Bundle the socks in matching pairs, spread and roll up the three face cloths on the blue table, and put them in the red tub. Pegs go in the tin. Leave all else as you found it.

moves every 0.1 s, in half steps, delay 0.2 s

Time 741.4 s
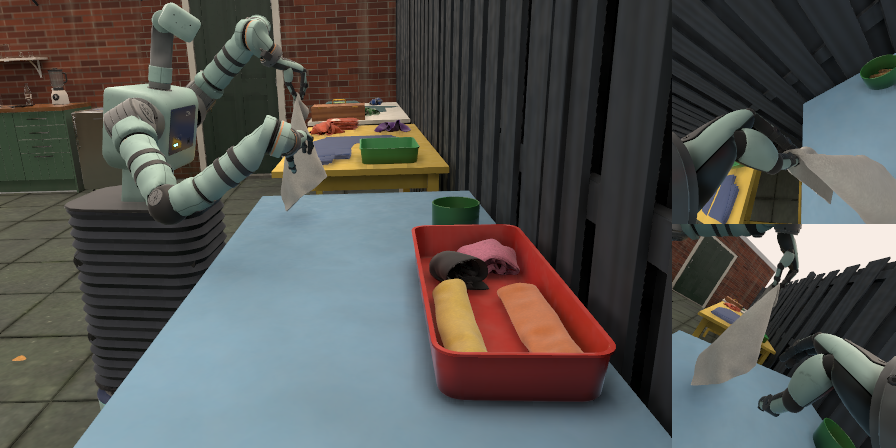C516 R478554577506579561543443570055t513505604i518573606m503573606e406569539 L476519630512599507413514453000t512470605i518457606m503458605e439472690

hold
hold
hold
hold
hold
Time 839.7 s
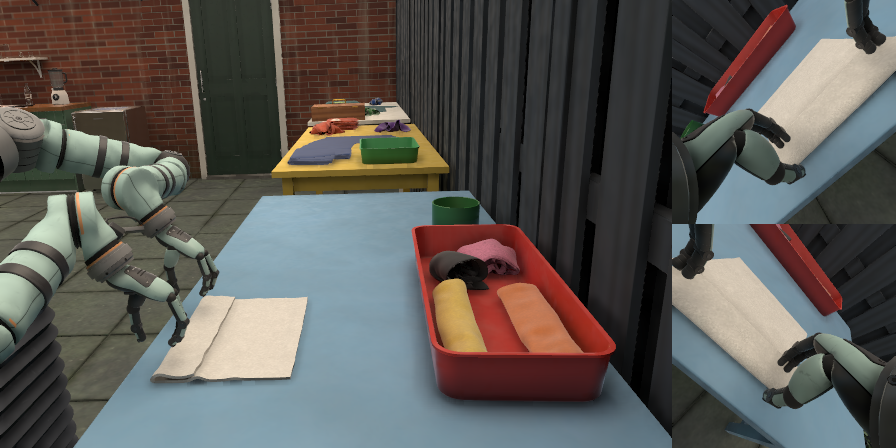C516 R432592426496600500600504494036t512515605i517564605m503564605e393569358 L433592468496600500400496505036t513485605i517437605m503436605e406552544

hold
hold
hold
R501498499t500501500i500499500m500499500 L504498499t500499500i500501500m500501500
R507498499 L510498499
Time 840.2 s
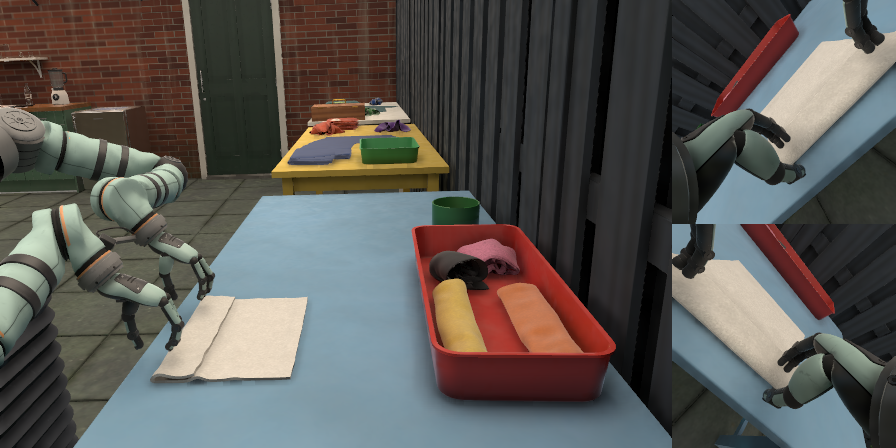C516 R431594426504600499600496494036t512515605i517564605m503564605e390572358 L432594468503600500400503505036t513485605i517437605m503436605e404555544

R516498499501498501500 L516498499
R518498499 L521498499499498501500
R524498499500500503500 L527498499
R528500497500500503500 L531500497500500503500
R530502499500500503500 L533504498
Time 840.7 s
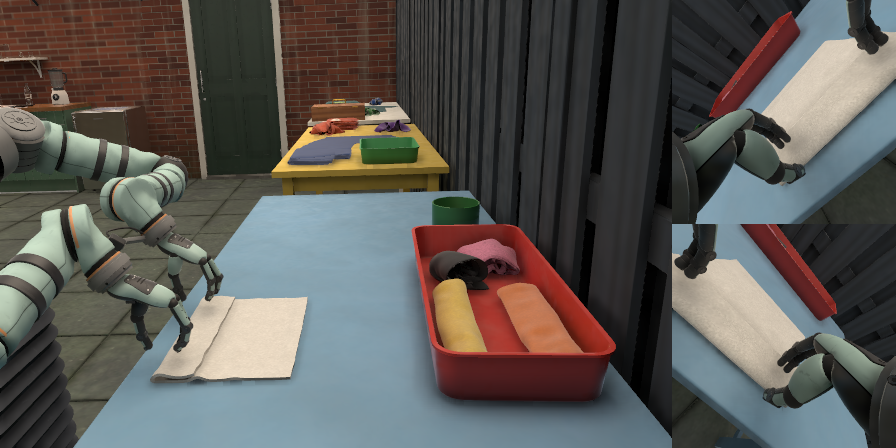C516 R435594426502600500600498495034t512516605i517563605m503563605e391571357 L437594468502600500400502505034t513484605i517437605m503437605e405555544

R531504497501500504500 L533504498500500503500
R533508498501500504500 L534506500500500506500
R533512498500500506500 L533510498500500506500
R523514500500500506500 L524514499500500506500
R510512499501500504500 L511514500
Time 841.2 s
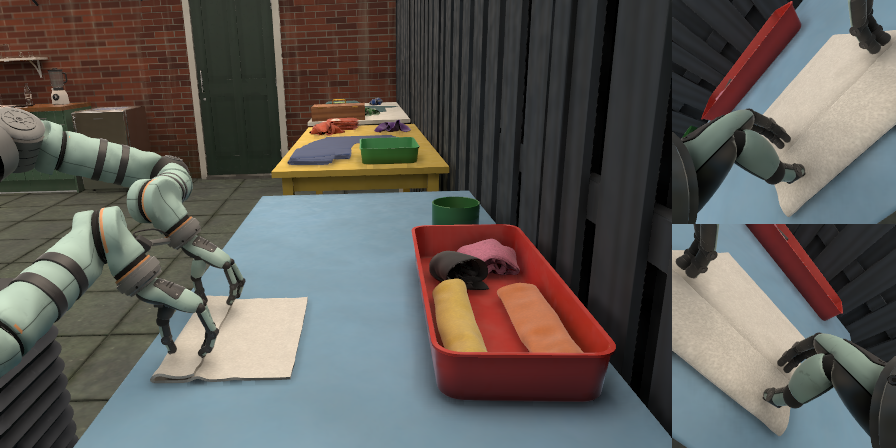C516 R445597425497600500600503495034t512516605i517563605m503563605e394569359 L447597467497600500400497505034t513484605i517438605m503437605e406554541

R501510499 L503512500499500501500
R499508499 L499508499
R497504500500500500500 L497504500500500500500
hold
L497500500
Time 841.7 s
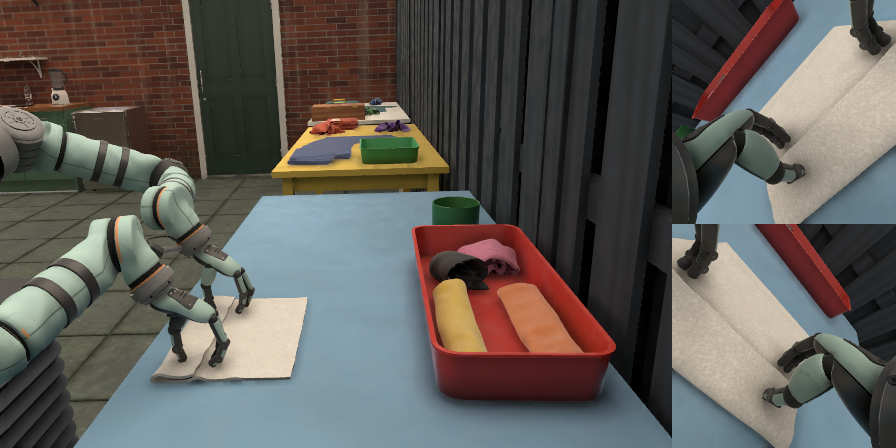C516 R447600425495600500600505495034t512516605i517563605m503563605e394569360 L449600467495600500400495505034t513484605i517438605m503437605e406556540

hold
Rt500497500i500503501m500503500 Lt500503500i500497500m500497500
R497502500m500504500 L496502501i501496500m500496500
R494504500t501496500i501504500 L493502501t500504500i501496500
R492504500t501495500i501506500m500505500 L492502500501500499500t500506500i501494500m500494501
R492502500499500499500i501504500 Li500495500
R493502501t500492500i500507500m500506501 L493502501t500510500i500493500m500493501
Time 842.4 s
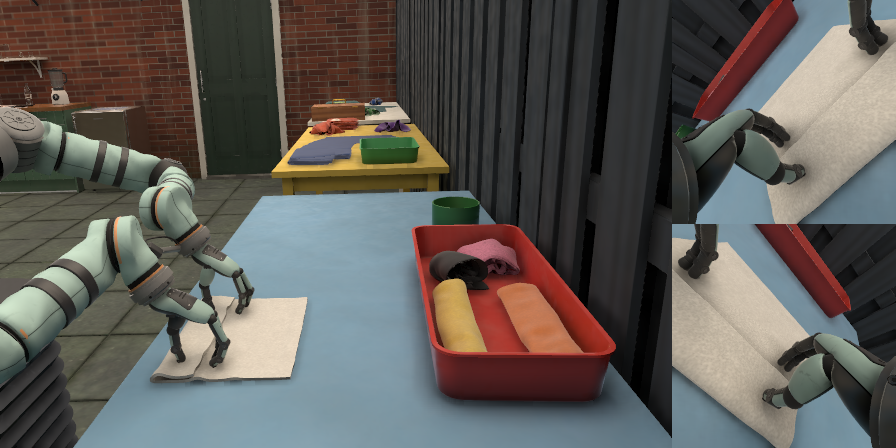C516 R447600425495600500600505495038t513515604i518565605m503565605e394570360 L449600467495600500400495505038t513485604i518435605m504434605e406556541

R493502501i500505500 L492502500i500495500m500495500
R493502501t500489499i500508499m500507500 L493502501t500511499i500492500m500492500
R494502500500500500500i501506500 L493502501500500500500i500494500
R494502500t500489499i501508499m501508499 L494502500t500509500i500492500m500492501
R494502500t500491500i500508500m501508500 L494502500501500499500t500509500i500492500m500491501
